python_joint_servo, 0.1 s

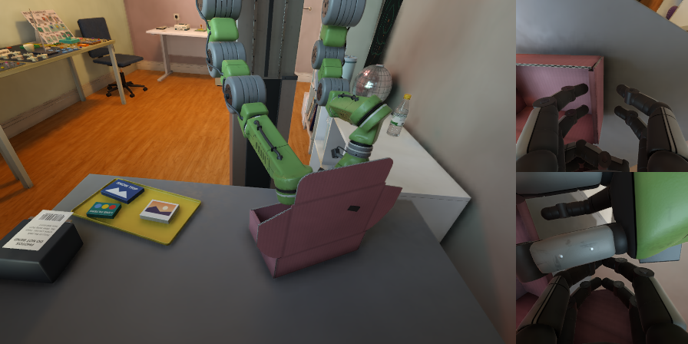R joints -11 24 36 20 99 -98 -67, 574 135 132, -10 92 -37, -3 37 93, 0, tips 19 -5 148, 18 8 146, -18 6 145, -18 -8 147. L joints -10 -20 65 60 43 -115 -32, 512 97 70, 17 -12 -98, -14 98 -15, 40, tips 19 28 147, 18 -28 147, -18 -28 147, -18 28 146. Torso joints 677. Base. Camera 987 -275 541, -80 21 -57, 21 98 6
right.servo_j([-0.194, 0.414, 0.632, 0.352, 1.727, -1.711, -1.172])
right.gripper.move(0.000)
right.move_thumb(0.019, -0.005, 0.148)
right.move_index(0.018, 0.008, 0.146)
right.move_middle(-0.018, 0.006, 0.145)
right.move_ring(-0.018, -0.008, 0.147)
left.servo_j([-0.178, -0.344, 1.139, 1.039, 0.757, -2.007, -0.557])
left.gripper.move(0.040)
left.move_thumb(0.019, 0.028, 0.147)
left.move_index(0.018, -0.028, 0.147)
left.move_middle(-0.018, -0.028, 0.147)
left.move_ring(-0.018, 0.028, 0.146)
torso.move(0.677)
base.move(0.000, 0.000, 0.000)

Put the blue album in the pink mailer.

right.servo_j([-0.145, 0.331, 0.789, 0.395, 1.587, -1.831, -1.040])
right.gripper.move(0.004)
right.move_thumb(0.019, -0.012, 0.147)
right.move_index(0.018, 0.013, 0.146)
right.move_middle(-0.018, 0.012, 0.146)
right.move_ring(-0.018, -0.013, 0.146)
left.servo_j([-0.195, -0.382, 1.179, 1.061, 0.771, -2.040, -0.521])
left.gripper.move(0.048)
left.move_thumb(0.019, 0.034, 0.147)
left.move_index(0.018, -0.034, 0.147)
left.move_middle(-0.018, -0.034, 0.147)
left.move_ring(-0.018, 0.034, 0.147)
